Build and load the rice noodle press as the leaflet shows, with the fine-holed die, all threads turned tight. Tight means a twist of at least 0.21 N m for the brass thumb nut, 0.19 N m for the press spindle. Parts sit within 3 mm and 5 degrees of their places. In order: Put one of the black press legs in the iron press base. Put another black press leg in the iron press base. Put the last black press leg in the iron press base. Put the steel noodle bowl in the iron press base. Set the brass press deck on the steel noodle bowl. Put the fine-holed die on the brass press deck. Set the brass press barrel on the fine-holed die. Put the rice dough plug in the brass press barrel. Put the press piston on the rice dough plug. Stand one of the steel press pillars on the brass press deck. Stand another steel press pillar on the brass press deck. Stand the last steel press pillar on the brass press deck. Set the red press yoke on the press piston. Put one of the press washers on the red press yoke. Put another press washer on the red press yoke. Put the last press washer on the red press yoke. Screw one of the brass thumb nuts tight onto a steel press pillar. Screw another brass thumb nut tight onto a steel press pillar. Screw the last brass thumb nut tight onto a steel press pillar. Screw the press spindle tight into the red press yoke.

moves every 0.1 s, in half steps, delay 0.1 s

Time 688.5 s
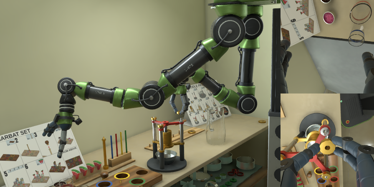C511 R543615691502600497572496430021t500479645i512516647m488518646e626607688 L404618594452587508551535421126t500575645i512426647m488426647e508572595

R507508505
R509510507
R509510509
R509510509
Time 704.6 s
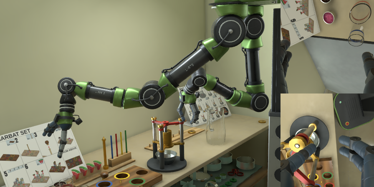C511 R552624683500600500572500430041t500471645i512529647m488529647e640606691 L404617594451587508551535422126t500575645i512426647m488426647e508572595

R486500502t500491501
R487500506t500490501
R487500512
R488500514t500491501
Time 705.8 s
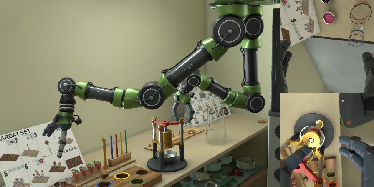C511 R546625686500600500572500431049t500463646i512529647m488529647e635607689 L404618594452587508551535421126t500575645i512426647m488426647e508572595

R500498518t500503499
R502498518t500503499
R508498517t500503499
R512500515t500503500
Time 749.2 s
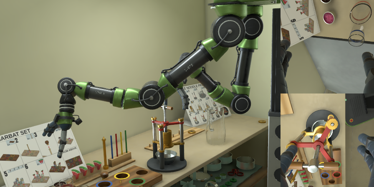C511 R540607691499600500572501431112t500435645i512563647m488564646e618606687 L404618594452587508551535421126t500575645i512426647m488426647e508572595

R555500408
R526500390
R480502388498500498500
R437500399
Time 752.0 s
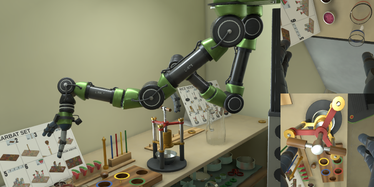C511 R529608688500600499572499431112t500435646i512563647m488564646e608605685 L404618594452587507551535421126t500575645i512426647m488426647e508572595

R619502469
R599502425
R555502394
R507500380
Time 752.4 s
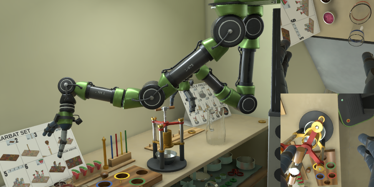C511 R547609683499600500572501431114t500433645i512563647m488564646e625607687 L404617594451587507551535421126t500575645i512426647m488426647e508572595

R456500393t500502500
R415500416
R390500462
R382500509t500501500
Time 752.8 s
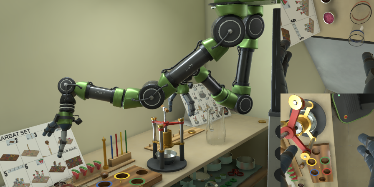C511 R540609667500600500572500430112t500435645i512563647m488564646e618606683 L404618594451587507551535421126t500575645i512426647m488426647e508572595

R401500561
R432500601
R481500619t500499500
R530500621t500498500
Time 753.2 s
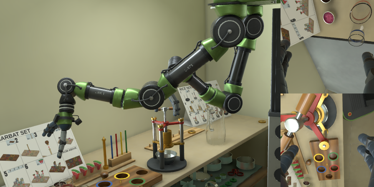C511 R524609676500600499572499431110t500437646i512563647m488564646e605604681 L404618594452587508551535422126t500575645i512426647m488426647e508572595

R579500595
R612500558t500498500
R624500504t500498500
R617502457t500499500
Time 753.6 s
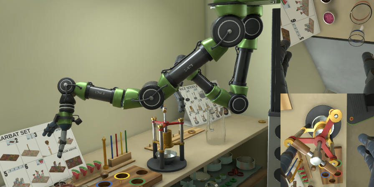C511 R535609690499600499572500431112t500434646i512563647m488564646e614606686 L404618594452587507551535421126t500575645i512426647m488426647e508572595

R584502415
R544502389
R491500384t500502500
R444500394
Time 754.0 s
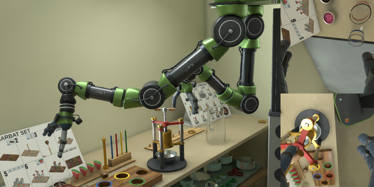C511 R548610677499600500572501431114t500433645i512563647m488564646e626607687 L404617594451587507551535421126t500575645i512426647m488426647e508572595

R406500429t500503500
R385500470
R388500524
R404500573
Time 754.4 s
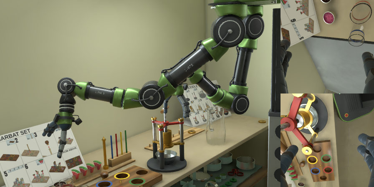C511 R533610666500600500572500430110t500436645i512563647m488564646e613605681 L404618594451587508551535422126t500575645i512426647m488426647e508572595

R447500608t500499500
R494500624t500498500
R547500613
R588500590t500498500
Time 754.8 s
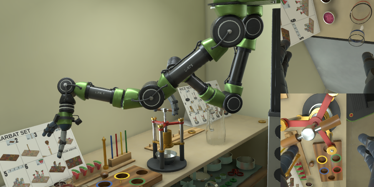C511 R524610682500600499572499431111t500436646i512563647m488564646e606604683 L404618594452587508551535421126t500575645i512426647m488426647e508572596

R614500544t500498500
R625500496
R608502444
R577502407
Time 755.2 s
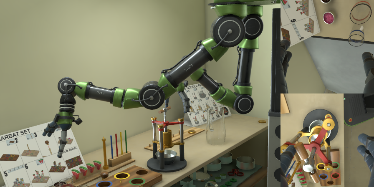C511 R542610689499600499572500431114t500433645i512563647m488564646e621607687 L404617594452587507551535421126t500575645i512426647m488426647e508572595

R531502393
R489500401t500502500
R464500424
R457500451t500503500
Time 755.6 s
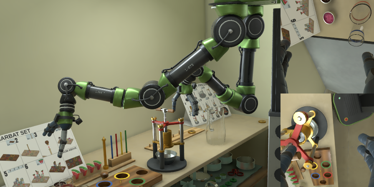C511 R546611673499600500572501431113t500433645i512563647m488564646e625607687 L404617594451587507551535421126t500575645i512426647m488426647e508572595

R468500474
hold
hold
hold
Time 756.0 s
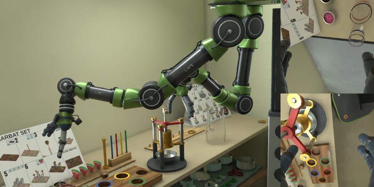C511 R541611668500600500572500430111t500436645i512563647m488564646e618606683 L404618594452587508551535421126t500575645i512426647m488426647e508572595

R502498502
Rt500499500
hold
Rt500498500
hold
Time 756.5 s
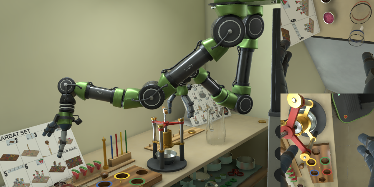C511 R541611668500600500572500431111t500436646i512563647m488564646e618606683 L404618594452587508551535421126t500575645i512426647m488426647e508572595

R502500504
Rt500498500
hold
hold
hold
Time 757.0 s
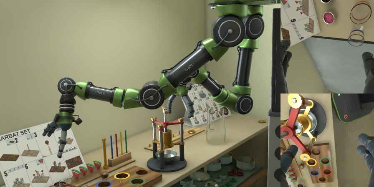C511 R541611668500600500572500431111t500435646i512563647m488564646e618606683 L404617594451587508551535421126t500575645i512426647m488426647e508572595

R500498500
R496498499t500498499
R492498497
R487500496
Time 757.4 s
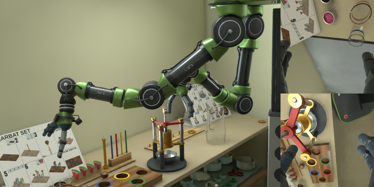C511 R541611668500600500572500431112t500435646i512563647m488564646e618606683 L404618594451587508551535421126t500575645i512426647m488426647e508572595

R487500496
R488500498
R488498498
R488498500
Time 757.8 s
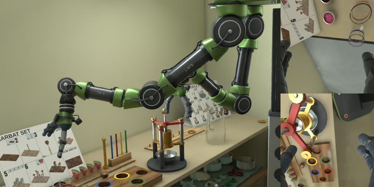C511 R538611667500600500572500430113t500434645i512563647m488564646e616606682 L404618594451587508551535421126t500575645i512426647m488426647e508572595

R488498500
R488500502t500500499
R488500502t500501500
R488500502
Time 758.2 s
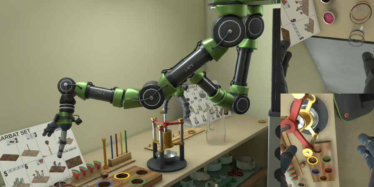C511 R536611667500600500572500430113t500434645i512563647m488564646e614605682 L404618594451587508551535421126t500575645i512426647m488426647e508572595

R486498504
R486498504t500499500
R487498506
R489500505t500498500
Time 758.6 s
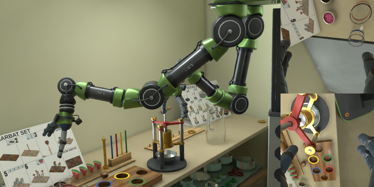C511 R533611667500600500572500430111t500436645i512563647m488564646e612605681 L404618594451587508551535421126t500575645i512426647m488426647e508572595

R489500507
R489500507
R489498507
R491498509
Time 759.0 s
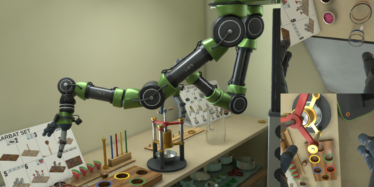C511 R531611668500600500572500431112t500435646i512563647m488564646e610605681 L404618594451587508551535421126t500575645i512426647m488426647e508572595

R491498509
R491500511
R491500511
R491500511
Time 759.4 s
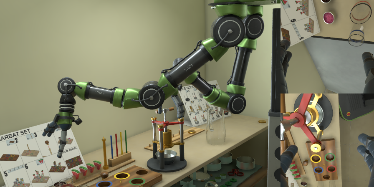C511 R529611669500600500572500431112t500435646i512563647m488564646e609605681 L404618594452587508551535421126t500575645i512426647m488426647e508572595

R492500513
R494500513
R494498515
R494498513
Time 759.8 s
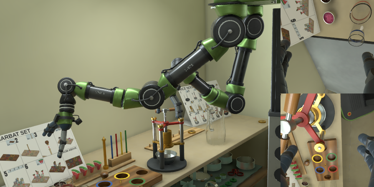C511 R527611671500600500572500431112t500435646i512563647m488564646e608604681 L404618594451587508551535421126t500575645i512426647m488426647e508572595

R494498515
R496500515
R498500516
R498500516
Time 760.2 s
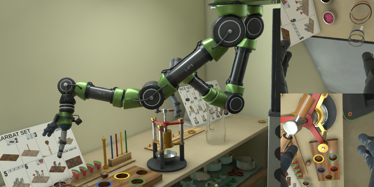C511 R526611673500600500572500431112t500435646i512563647m488564646e607604682 L404618594451587508551535421126t500575645i512426647m488426647e508572595

R498500516t500498499
R498500516
R500500518
R500500518t500495499
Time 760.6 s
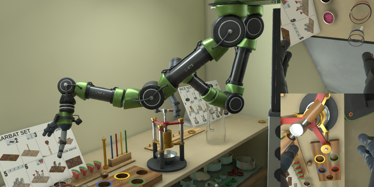C511 R525611675500600500572500431110t500437646i512563647m488564646e607604682 L404618594451587508551535422126t500575645i512426647m488426647e508572595

R501500520
R501500520t500493499
R502500500
Rt500491498
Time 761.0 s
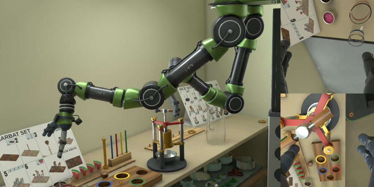C511 R525611678499600500573500431108t500439646i512563647m488564646e607604683 L404618594451587508551535422126t500575645i512426647m488426647e508572595

R501500494
Rt500495498
Rt500497498
hold
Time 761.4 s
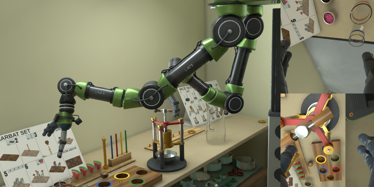C511 R525611677500600500572500431115t500432645i512563647m488564646e607604682 L404618594452587507551535421126t500575645i512426647m488426647e508572596

R502498504t500499499
R503498508t500501500
R503498510502502500500
R503500510t500501501
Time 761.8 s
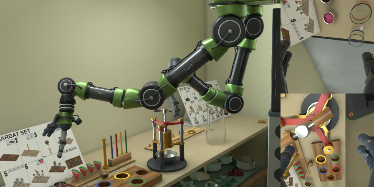C511 R524611677500600500572500431115t500432644i512563647m488564646e607604682 L404618594452587508551535421126t500575645i512426647m488426647e508572595

Rt500501501
R505500507500502500500
hold
hold
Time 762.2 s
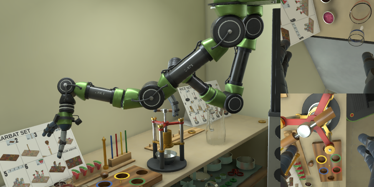C511 R524611678499600501572501431113t500434645i512563647m488564646e607604682 L404618594452587508551535422126t500575645i512426647m488426647e508572595

Rt500500499
Rt500500499
R506500503t500499500
R506490501t500499500
R506476499
R503456494
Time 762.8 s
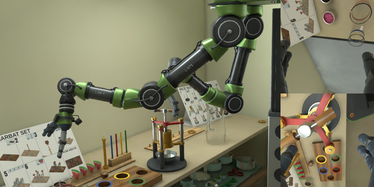C511 R524611678500600500573500431112t500435645i512563647m488564646e607604683 L404618594452587508551535421126t500575645i512426647m488426647e508572596

R502438488500502502500t500499500
R505416477497498510500
R512398468495494521500
R523392461490490532500t500501500
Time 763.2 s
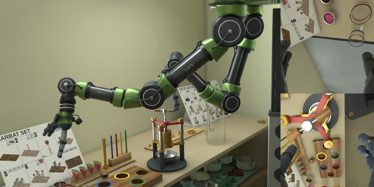C511 R524602676498600500572501431113t500434645i512563647m488564646e602603681 L404617594451587507551535421126t500575645i512426647m488426647e508572596

R531398458489486538500
R532420464488486536500
R525442475490490530500
R516466486492494517500
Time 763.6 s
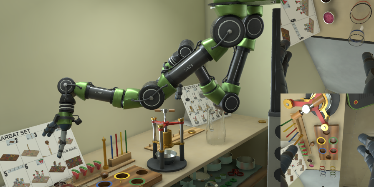C511 R527586669480598494575512435112t500435645i512563647m488564646e601602678 L404618594452587508551535422126t500575645i512426647m488426647e508572595

R507482495
R504492498498498502500
hold
hold
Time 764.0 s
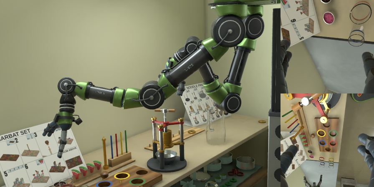C511 R529581667472596490576515437112t500435645i512563647m488564646e602603678 L404618594452587507551535421126t500575645i512426647m488426647e508572595

hold
R504500501
hold
hold
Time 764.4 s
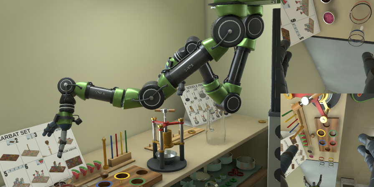C511 R529581667472596490576515437112t500435645i512563647m488564646e602603678 L404617594451587508551535421126t500575645i512426647m488426647e508572595

hold
hold
hold
hold
